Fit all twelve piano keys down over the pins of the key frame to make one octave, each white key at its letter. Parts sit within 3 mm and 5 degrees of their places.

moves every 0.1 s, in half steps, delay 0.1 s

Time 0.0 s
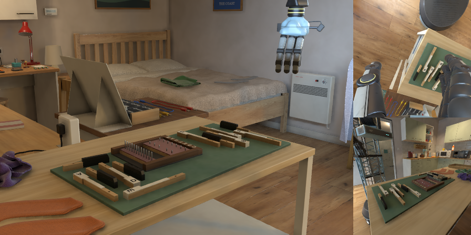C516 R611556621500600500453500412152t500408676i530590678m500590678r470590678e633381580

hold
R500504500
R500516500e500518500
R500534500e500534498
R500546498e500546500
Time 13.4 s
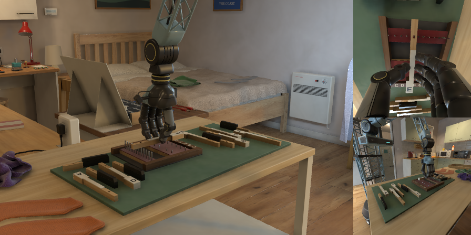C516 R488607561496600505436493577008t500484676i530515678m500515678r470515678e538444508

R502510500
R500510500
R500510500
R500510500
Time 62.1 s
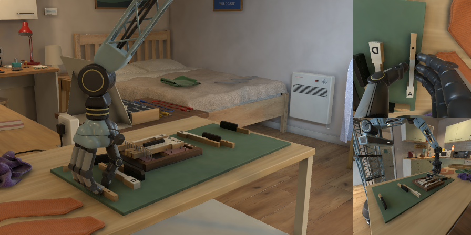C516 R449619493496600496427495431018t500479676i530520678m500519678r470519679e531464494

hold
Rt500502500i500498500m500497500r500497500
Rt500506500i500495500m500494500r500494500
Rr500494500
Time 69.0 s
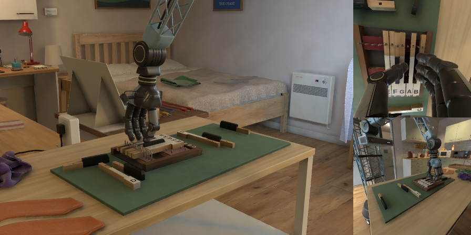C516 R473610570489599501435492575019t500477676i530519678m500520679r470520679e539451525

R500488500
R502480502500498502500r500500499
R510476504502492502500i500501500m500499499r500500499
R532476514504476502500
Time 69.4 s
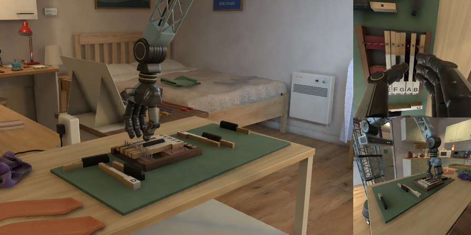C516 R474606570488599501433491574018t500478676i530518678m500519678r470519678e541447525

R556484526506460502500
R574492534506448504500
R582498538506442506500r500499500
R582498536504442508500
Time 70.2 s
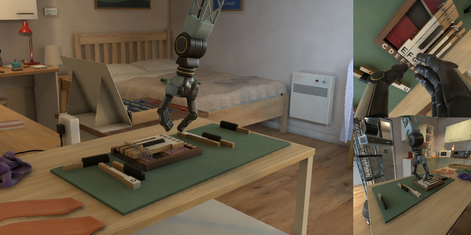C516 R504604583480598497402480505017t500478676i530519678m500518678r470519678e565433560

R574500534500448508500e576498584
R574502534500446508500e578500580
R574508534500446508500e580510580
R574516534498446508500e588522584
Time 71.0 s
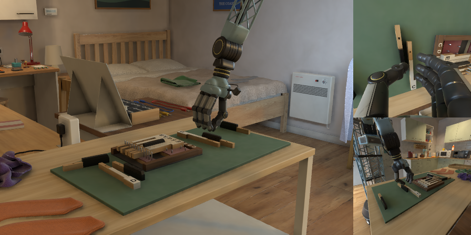C516 R533608596477595480426470440017t500478676i530519678m500518678r470519678e596438589

R516506508498488502500
hold
hold
hold
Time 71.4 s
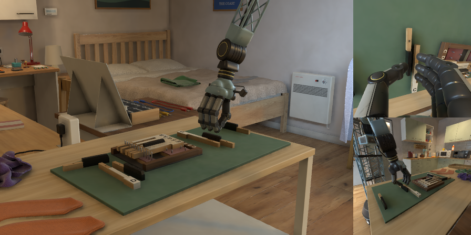C516 R537610597477595478432468434017t500478676i530519678m500518678r470519678e602441593

hold
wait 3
R498504500
R498512502500502500500
R500522502
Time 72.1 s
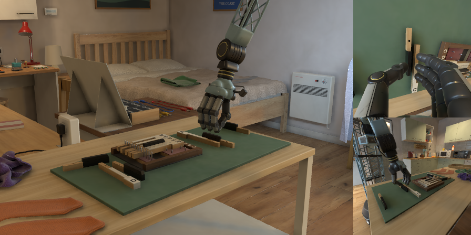C516 R536610597477595478432468434017t500478676i530519678m500518678r470519678e601442593

R500526502
R500522500
R500514498
R504504502
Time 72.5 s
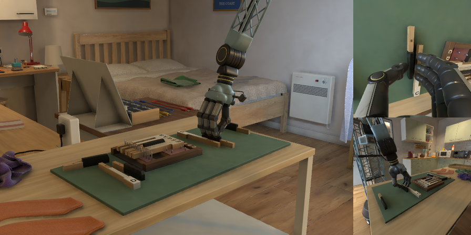C516 R536615598477595478432468435017t500478676i530519678m500518678r470519678e601446595

R508498508
hold
R502502502
R500504500
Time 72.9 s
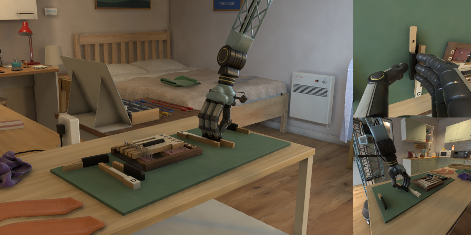C516 R537615599477595478432468434017t500478676i530519678m500518678r470519678e601446595

R500504500
hold
Rt500504500i500497500m500498500r500496500
Rt500505500i500496500m500496500r500495500
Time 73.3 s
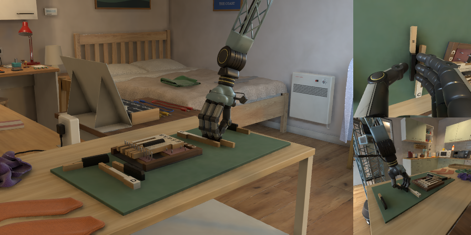C516 R537616599477595478432468434017t500479676i530519678m500518678r470518678e601447595

Rt500505500i500496500r500495500
Rt500505500i500496500m500496500r500495500
Rt500501500i500495500m500496500r500498500
Ri500499500m500501500
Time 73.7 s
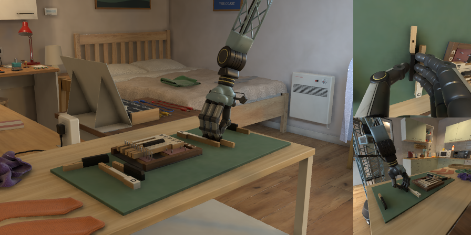C516 R537616599477595478432468434009t500483676i530515678m500515678r470514679e601447595

Rt500505498i500499499m500499499r500497498
Rt500509496i500498498m500498499r500496498
Rt500511496i500496498m500496499r500495498
Rt500510496i500495498
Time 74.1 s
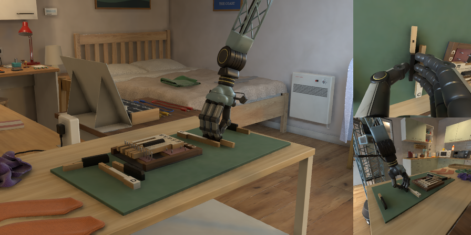C516 R537616599477595478432468434008t500484676i530515678m500514678r470513678e601447595

R500500500r500495498
Rm500496498
hold
hold
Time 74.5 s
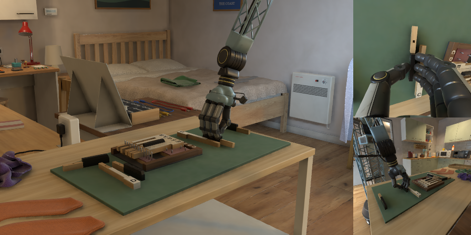C516 R537616599477595478432468434007t500484676i530515678m500514677r470513678e601447595

R500484500
R500466500
R498448498502502500500
R490442494502508498500
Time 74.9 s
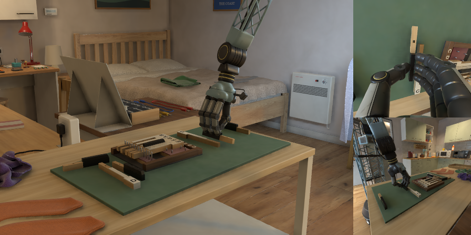C516 R537610599477595479431468435007t500484676i530515678m500514677r470513678e602441594

R466446486502524496500
R444460474502540494500
R430478470504550494500
R426494468504554492500e414482430
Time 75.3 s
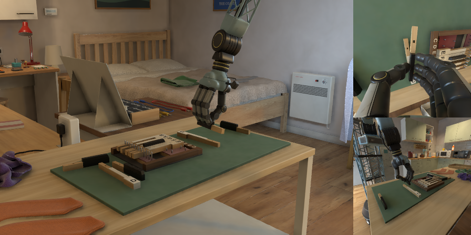C516 R527601595475596487415472455007t500484676i530515678m500514677r470513678e592431582

R426500468504554492500e412492426
R428500470502552492500e410494418
R428500470502552492500e412498414
R428500472502552492500e414504410
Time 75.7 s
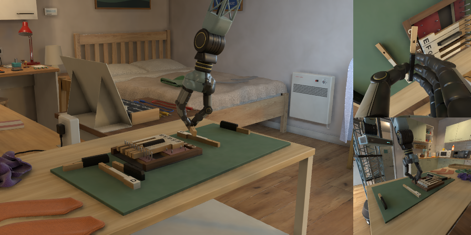C516 R511601589478598497403478492007t500484676i530515678m500514677r470513678e573430566

R430500470502552492500e416510406
R426500470500552492500e422516404
R424500470500554492500e426524406
R422502470500556492500e430532406
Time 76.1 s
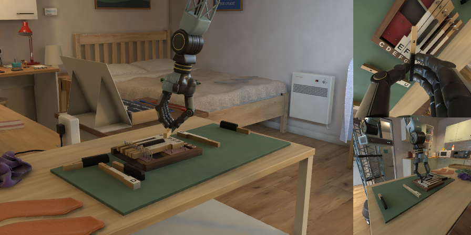C516 R495601582484599504406484531007t500484676i530515678m500514677r470513678e556434547

R420504470498558492500e430542402
R422506468496558492500e434552404
R428506470498552494500e446552418
R440508476498542494500
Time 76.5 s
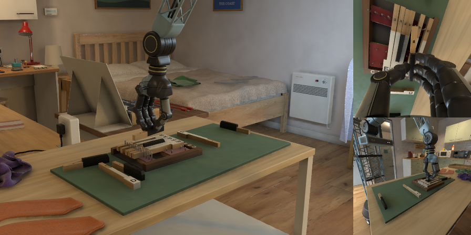C516 R480602577492599506424490564007t500484676i530515678m500514677r470513678e546441532

R462506486498526496500
R482504494500512500500
R496500500500504502500
R500500500
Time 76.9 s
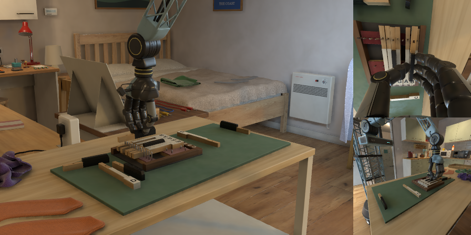C516 R473603574495600506436492576007t500484676i530515678m500514677r470513678e540449523

hold
R500500500
hold
hold
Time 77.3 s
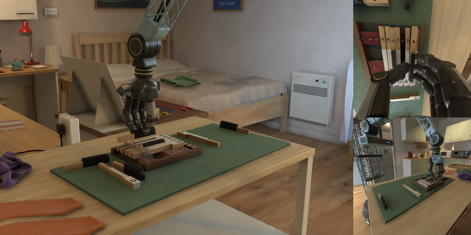C516 R473603574495600506436492576007t500484676i530515678m500514677r470513678e540449523

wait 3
R502500500
R502502502502496502500
R502504502504494504500
R502506500502496502500
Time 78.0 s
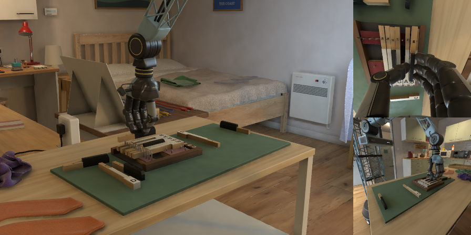C516 R473603575493600507435490575007t500484676i530515678m500514677r470513678e540448524

R500508500
R500510500
R500510500
R500508500
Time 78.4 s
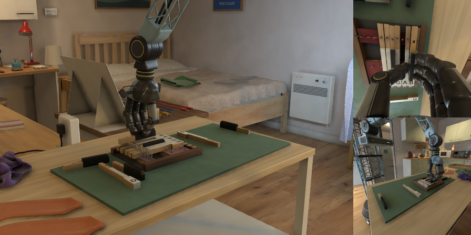C516 R473605574493599507434490574007t500484676i530515678m500514677r470513678e540449524

R500508500
R500510500
R500510500
R502508500
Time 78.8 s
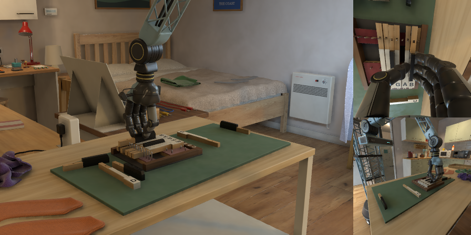C516 R473607574493599507434490574007t500484676i530515678m500514677r470513678e539451524

R502510500
R500510500
R500508500t500504498i500497499m500498499r500498499
Rt500501500i500499500m500499500r500499500
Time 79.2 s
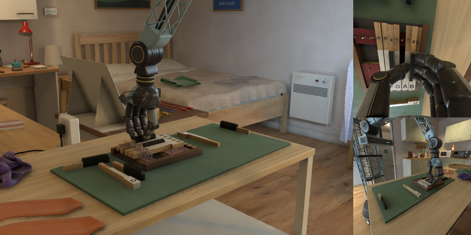C516 R473609574493599507434490574007t500484676i530515678m500514677r470513678e539453525

Rt500499500i500501500m500501500r500501500
hold
Rt500499500i500501500m500501500r500501500
Rt500499500i500502500m500502500r500501500
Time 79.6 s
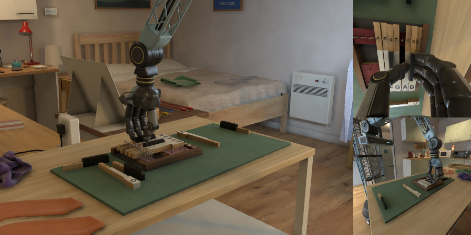C516 R473610574493599507434490574010t500483676i530516678m500515678r470515678e539453525

Rt500497500i500503500m500503500r500503500
Rt500496500
Ri500501500m500501500
Rt500497500i500499500m500499500
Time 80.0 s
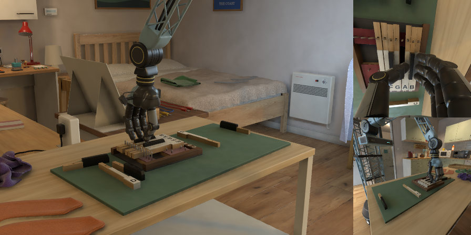C516 R473610574493599507434490574015t500480676i530519678m500518678r470517678e539453525

Rt500499500i500499500m500499500r500501500
Rm500501500r500501500
Ri500501500
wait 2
R500494500t500499500i500501500m500501501r500502500
R500488500i500501500
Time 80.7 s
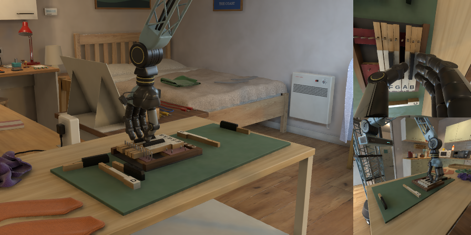C516 R473610574493599507434490574017t500479676i530519678m500519678r470518678e539452525

R504482502500498500500m500501500
R512480504500490500500
R530480518500470500500
R552484534498450498500
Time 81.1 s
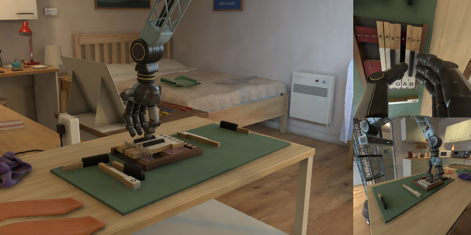C516 R475606575492599507429490570019t500478676i530520678m500520678r470520678e542447528

R574492544498434498500
R586498550498422498500
R590500552498416498500
R590500554498416498500
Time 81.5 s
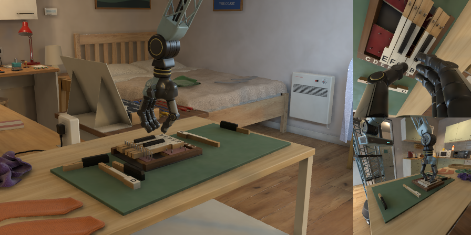C516 R491605584491600503404491525019t500478676i530520678m500520678r470520678e554440549

R592504556498414496500
R594512556500412496500
R590520554500414498500
R576524544500428498500
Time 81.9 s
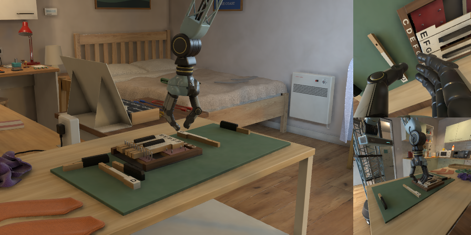C516 R511606596494600498408493461019t500478676i530520678m500520678r470520678e571439570

R554520534500448498500
R530514516500470500500
R514506506500488500500
R506502502
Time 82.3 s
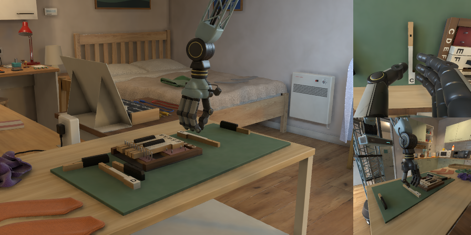C516 R521610602495600496426494433019t500478676i530520678m500520678r470520678e577441577

hold
hold
hold
hold
hold
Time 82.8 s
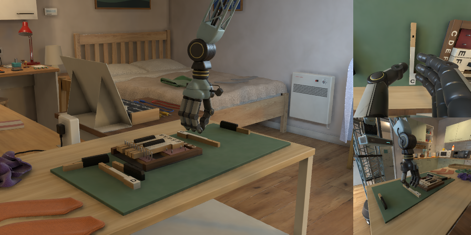C516 R522610602495600496427494432019t500478676i530520678m500520678r470520678e578442577

hold
R498510500
R498522498500498500500
R498526498
R498524500500500500500
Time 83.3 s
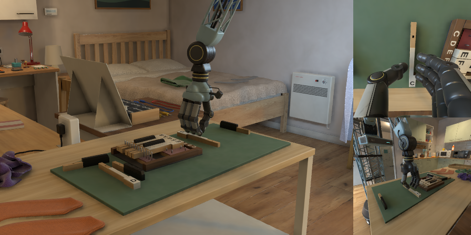C516 R522613602496600496427494432019t500478676i530520678m500520678r470520678e577444578

R500522500
R500520500
R500514500
R500510498
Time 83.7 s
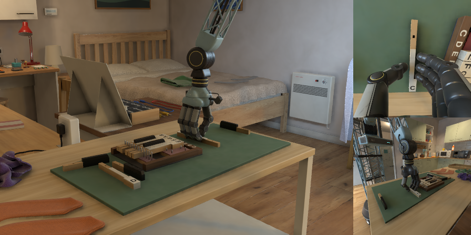C516 R521618602496600496427494432019t500478676i530520678m500520678r470520678e576448579

hold
hold
Rt500502500i500498500m500499500r500498500
Rt500505500i500495500m500495500r500494500
hold
